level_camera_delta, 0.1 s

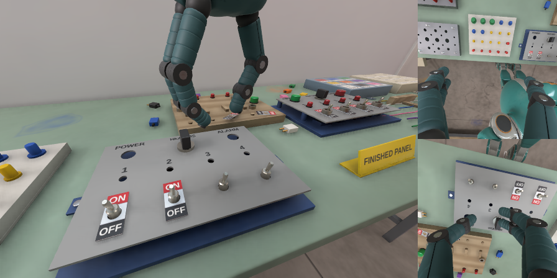R 12 65 174, 0 100 -1, -86 0 -52, 38, tips 0 -28 145, 12 27 147, -12 27 147. L -360 -208 4, 0 100 0, 95 0 30, 126, tips 0 75 145, 12 -74 147, -12 -74 147. Base. Head -18 33. Camera 182, 0 55 84, 100 0 0

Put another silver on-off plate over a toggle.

R515500521501546500501t500500500i500500500m500500500 L500500500 E500499
